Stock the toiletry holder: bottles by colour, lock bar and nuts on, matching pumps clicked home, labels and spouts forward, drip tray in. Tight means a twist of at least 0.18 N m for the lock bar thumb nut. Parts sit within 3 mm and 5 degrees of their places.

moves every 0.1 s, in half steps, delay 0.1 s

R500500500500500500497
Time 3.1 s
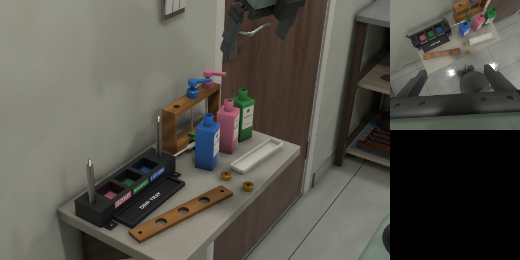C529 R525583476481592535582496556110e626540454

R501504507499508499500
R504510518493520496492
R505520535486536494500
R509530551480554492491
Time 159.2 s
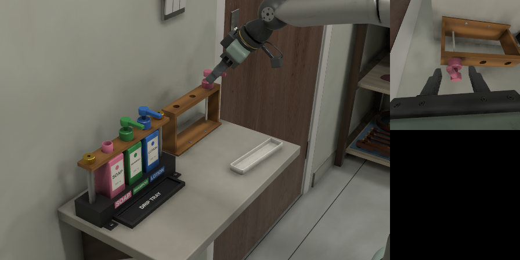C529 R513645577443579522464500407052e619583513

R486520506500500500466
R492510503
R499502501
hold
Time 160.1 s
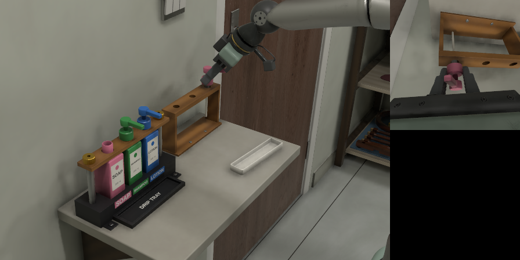C529 R509645578443579522464500407029e616584515

R500412500e498490487
R500412500e493490487
R497422497e490492487
R496432493500502500500e487490487
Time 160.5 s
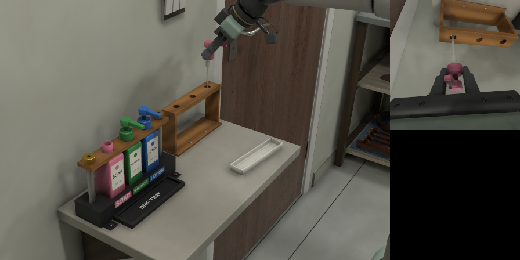C529 R509627578443579522464500407029e616582512

R481440471500504500500
R467446445500506500500
R457454430500510500500
R452458423500512500500
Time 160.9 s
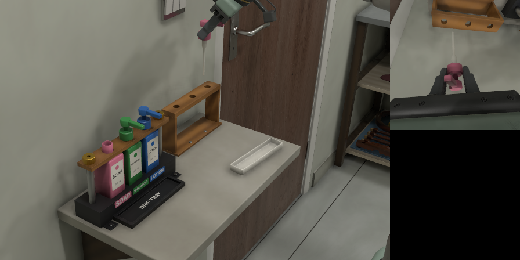C529 R505614572443579523462500408029e612578506

R450466417500512500500
R448474413500510500500
R447482411500510500500e471482455
R447490411500510500500e471486461
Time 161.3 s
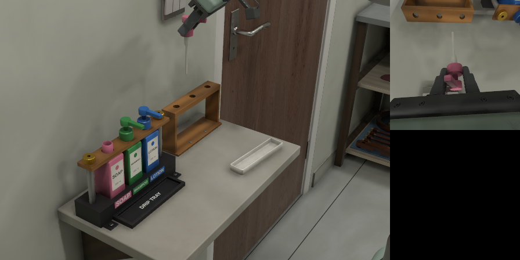C529 R494606554446579528454500411029e605571494

R447496411500512500500e468490464
R447500409500512500500
R447500409500510500500
R445500410500510500500
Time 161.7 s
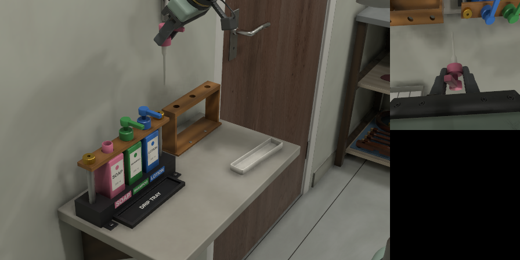C529 R482605534448579533446500416029e598569486

R447500411500510500500
R447500411500510500500
R447500409500512500500
R445502410500512500500e441518492
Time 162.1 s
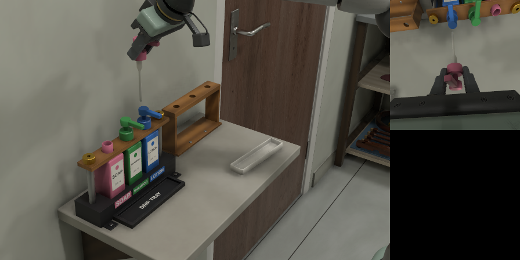C529 R471604515451579537440500420029e588570481

R448504416500510500500e441520492
R454510424500510500500e443520486
R468520444501508501500e459514488
R483530469501506501500
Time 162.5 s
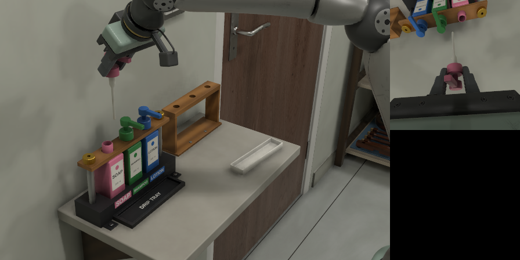C529 R459606496455579541433500426029e575574479

R494534489499504501500
R499532496
R501520501500502500500
hold
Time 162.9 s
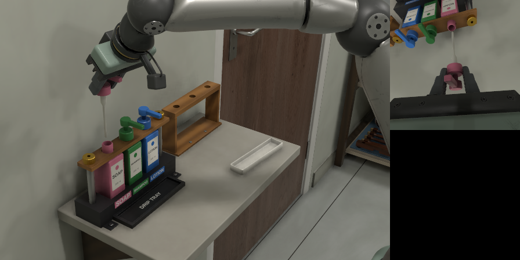C529 R457613492455579543430500428029e572575478

hold
hold
R501516499499500499500
R501534499
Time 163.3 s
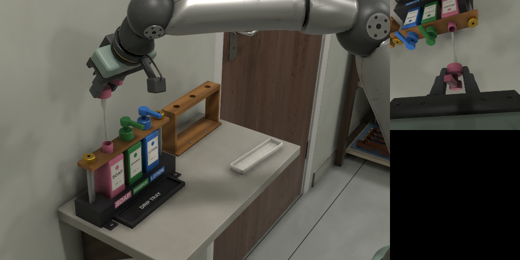C529 R457613492456579543430500429029e572575478

R500554500
R501568499
R500572500
R500568500
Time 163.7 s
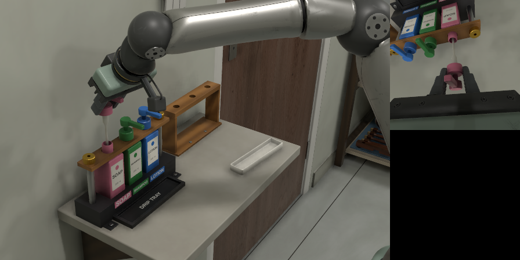C529 R457624491456579543430500429029e572575478

R501558499
R501546499e493506510
R500534500
R499526501
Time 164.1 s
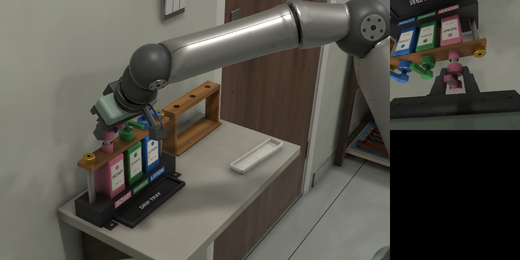C529 R457637491456579543430500429029e571576479

R501520499
R501518499
R500516500
R499514501
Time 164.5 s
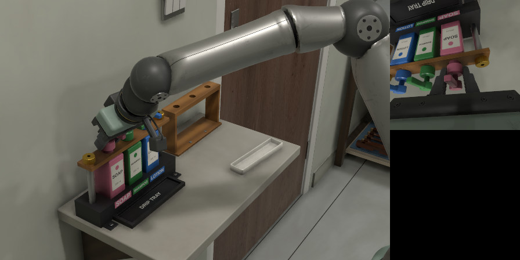C529 R457642491456579543430500429029e570576480

R499516501
R499522501
R497526503
R497530503
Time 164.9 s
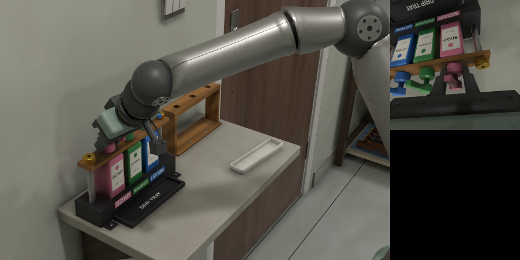C529 R457643491455578543430500429029e570576480

R497532503
hold
hold
R499520501
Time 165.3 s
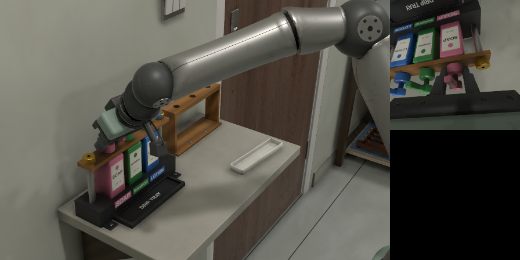C529 R457643491455578544430499429029e570576480

R499512501
R500504500
R500498500
R500496500
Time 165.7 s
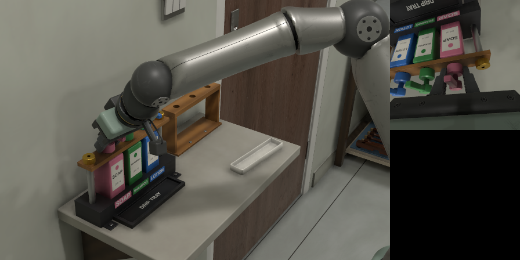C529 R457643491456579543430500429029e570576480

hold
R501496499
hold
R501496499500500500517
R501494499
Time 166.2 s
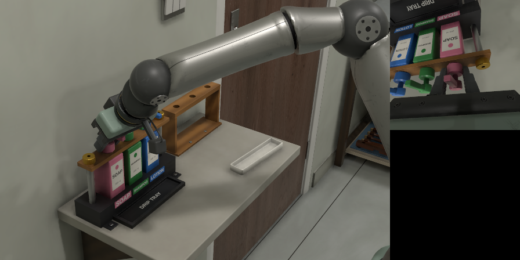C529 R457643492456579543430500429029e570576480

R501494499
hold
hold
hold
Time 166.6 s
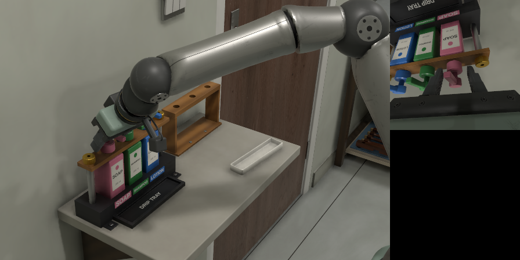C529 R457642491456579543430500429046e570576480

R507486493
R515470484
R521448479
R522436483500500500497
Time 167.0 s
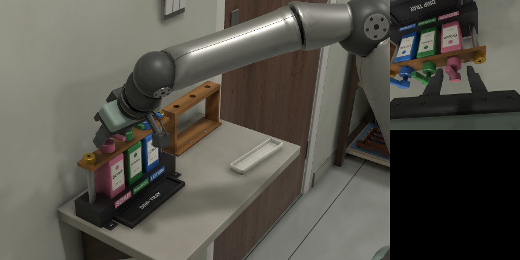C529 R459637489456579543430500429046e572575478

R521440496499498499500
R526456514499498499495e531488500
R546472533e551480497
R571480550
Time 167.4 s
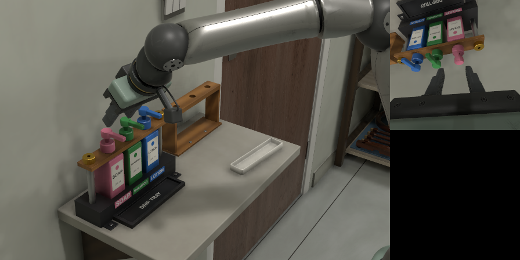C529 R465626490456580542431500428041e579571476

R584490560499500499500
R587498563499498499495
R586500564500498497500
R587500563
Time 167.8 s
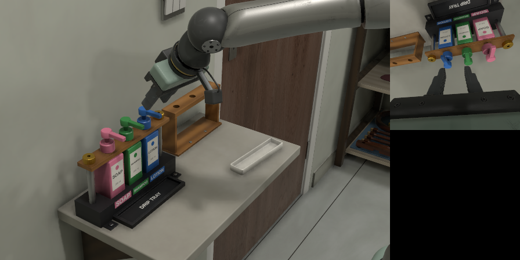C529 R483624503456580541431500427036e596565468

R587500563499500499500
R588500564499500499495
R587500563
R587500563497498497500
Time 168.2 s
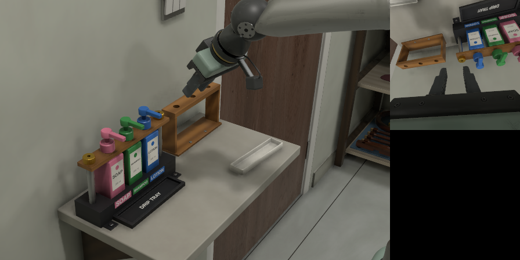C529 R503624517457580541431500427031e606563452

R587502563
R587506563500500497496
R586516561500500497500
R583530559499498499500
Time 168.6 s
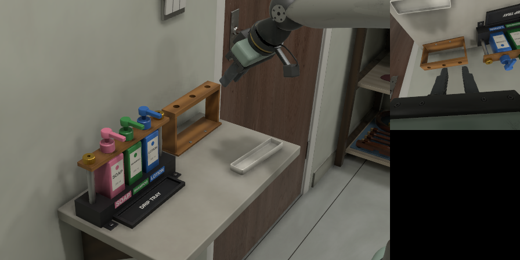C529 R522625530457581540432500427027e610563445

R576550554
R568566547500500497500
R558580543500500497500
R551586539499498499500
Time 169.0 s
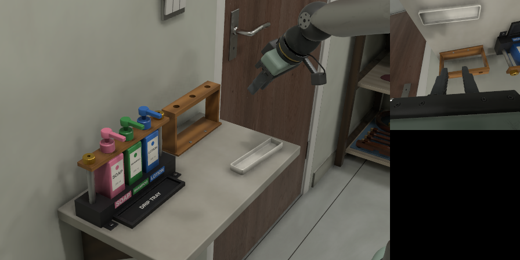C529 R538637542458582538433500426027e612563447

R550588535
R548590533500500497500
R546586531500500497500
R541578529
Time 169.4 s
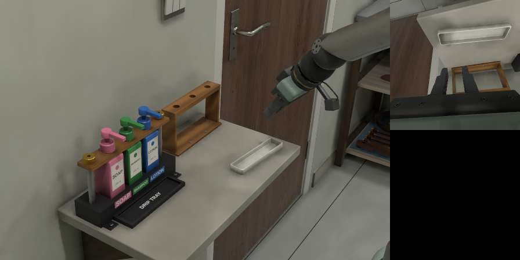C529 R549656549458583537433500426027e610562456

R531558522
R521538515
R510518507
hold
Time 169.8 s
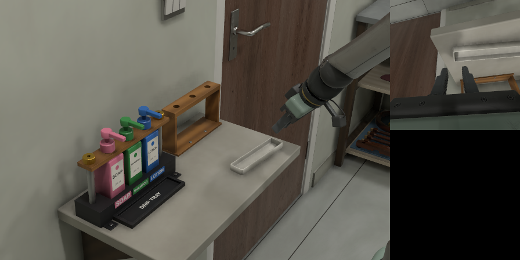C529 R555668554459583537433500426027e608563466

hold
R499510501
R497522503499498499500
R496532504
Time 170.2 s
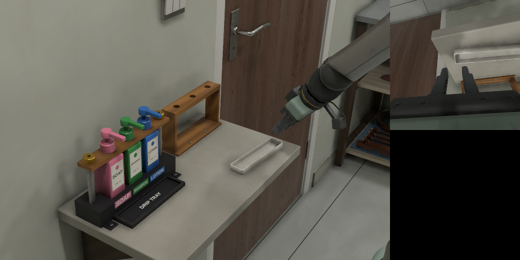C529 R555669554459583538433500425027e608563467

R493536504500500500500
R494532503
R497522503500500500473
hold
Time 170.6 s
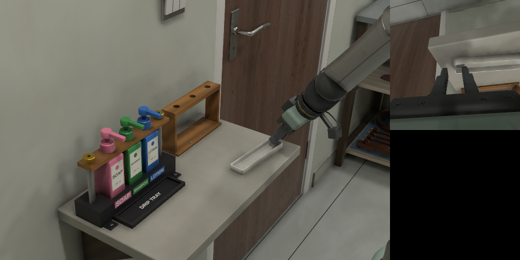C529 R554676555459583537434500425027e606565473

hold
hold
R500484500
R497470500
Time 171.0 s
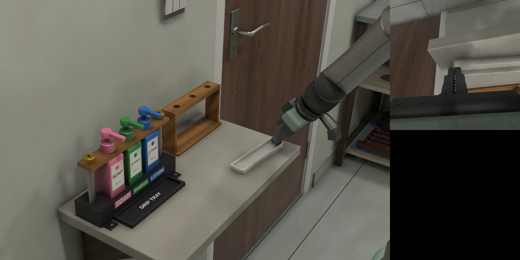C529 R554677555459583537434500425002e605565475

R486468492
R470474479
R447482462500498500500
R429492453500496500500
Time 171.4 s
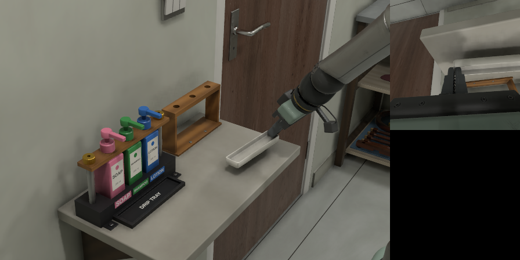C529 R549670552459583537434500425002e606564469

R419496446500494500500
R417496444499494501500
R419498443499496501500
R416498443499496501500
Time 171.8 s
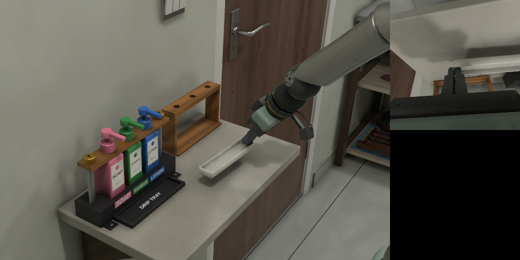C529 R532670540457584535437500422002e603564467

R416498443500496500500
R416500443500496500500
R417498441499494501500
R419498443
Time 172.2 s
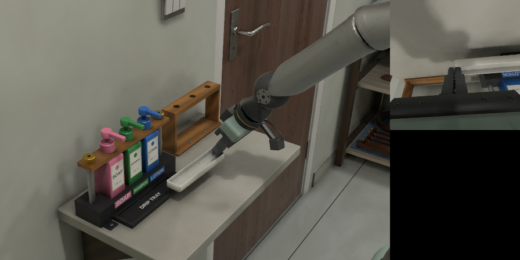C529 R513669527456583533440500420002e597564466

R417498444500496500500
R419500446500496500500
R434502455500496500500
R450508465
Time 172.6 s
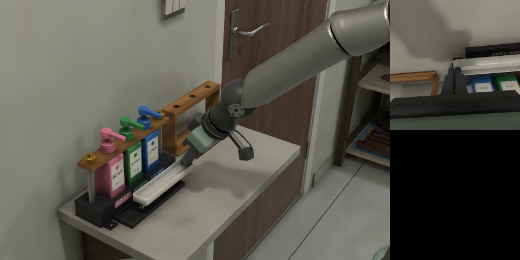C529 R495669516455584532443500418002e588566465

R471514478
R489518492
R499512499499498501500
hold
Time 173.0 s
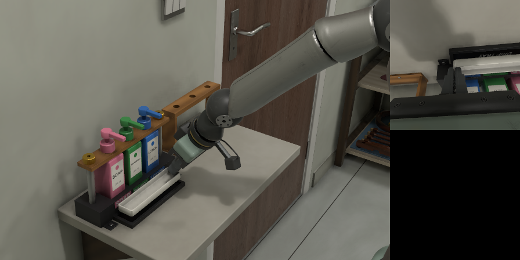C529 R490672512455584531443500418002e582568464

hold
hold
hold
R501504501501502501500
R503510500
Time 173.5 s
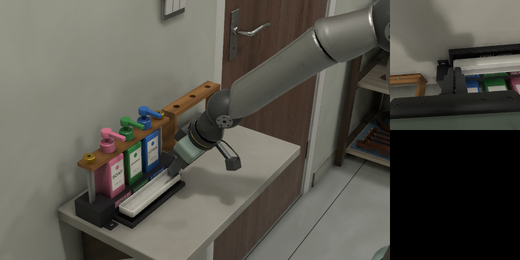C529 R490672512454584531444500417002e582568465

R500512497
R500510500
R500510500
R500510500
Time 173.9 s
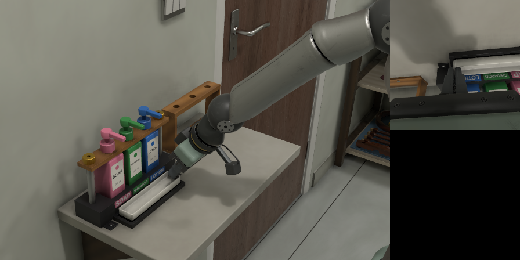C529 R490674512454583532443500418002e581568464

R500500500
hold
hold
hold
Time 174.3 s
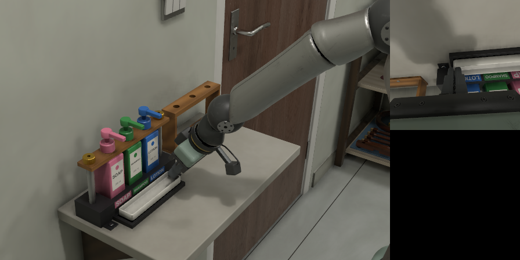C529 R490675512454583532443500418002e581568464

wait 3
R500492500
R500484500500500503500
hold
hold
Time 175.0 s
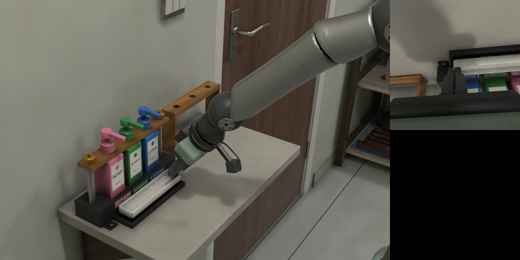C529 R490673512453583532443499418002e582568464

R500500500
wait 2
R499504499
R499510499
R500512500
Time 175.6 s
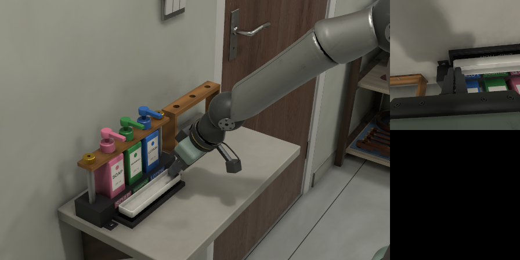C529 R490673512453583532443499418002e582568464

R500512500
R500510500
R500500500
hold
hold
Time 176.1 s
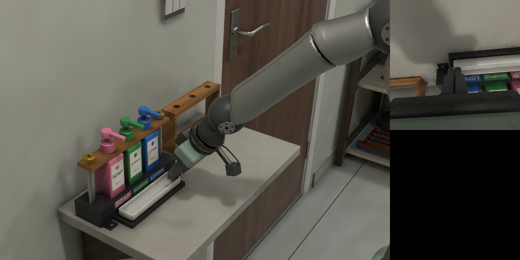C529 R490675512453583532443499418002e581568464

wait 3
R500492500
R500486500
R500490500499500499500
hold
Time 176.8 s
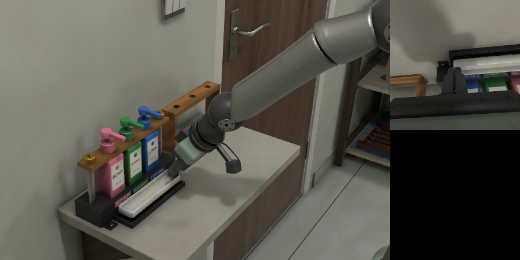C529 R490673512453583532443499418002e582568464

hold
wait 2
R500504500
R500508500501500501500
R500510500
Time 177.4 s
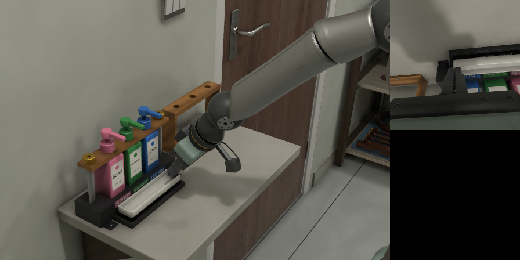C529 R490673512454583531443499418002e582568464

R499512499
R500512500
R500512500
hold
